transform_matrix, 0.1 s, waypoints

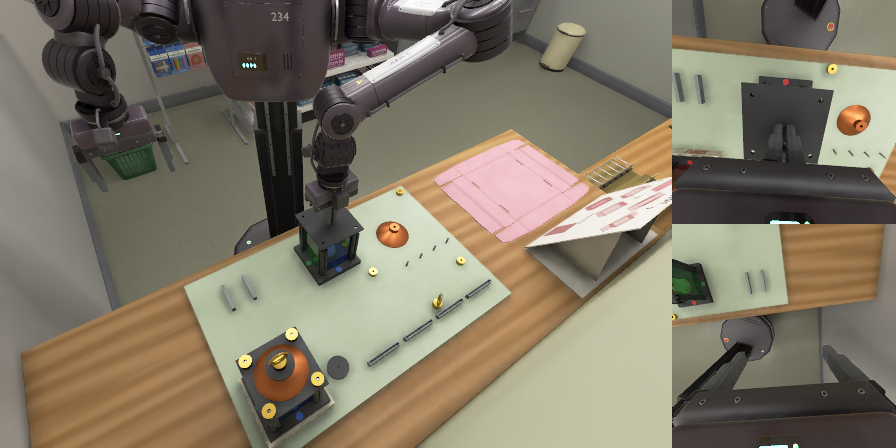R 403 -250 342, 0 0 -100, 41 -91 0, 110. L 401 124 180, 0 0 -100, -45 89 0, 5. Base. Camera 923 44 818, -61 11 -78, 11 99 6
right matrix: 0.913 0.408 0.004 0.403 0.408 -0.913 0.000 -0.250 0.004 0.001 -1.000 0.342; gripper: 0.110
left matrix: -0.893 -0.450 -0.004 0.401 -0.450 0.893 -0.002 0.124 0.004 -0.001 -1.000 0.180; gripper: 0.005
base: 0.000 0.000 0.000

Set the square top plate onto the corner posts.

right matrix: 0.914 0.406 -0.004 0.403 0.406 -0.914 0.000 -0.249 -0.004 -0.001 -1.000 0.343
left matrix: -0.893 -0.450 -0.003 0.402 -0.450 0.893 0.003 0.125 0.002 0.004 -1.000 0.176; gripper: 0.000
